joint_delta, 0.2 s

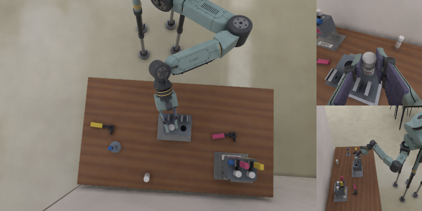R joints -51 101 75 123 128 85 -80, 808 -59 226, 83 9 -55, 12 -99 1, 26. Torso joints 618. Base. Camera 825 -119 1146, -12 2 -99, 13 99 0

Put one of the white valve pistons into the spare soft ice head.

R500495509502508497497474 B500500500
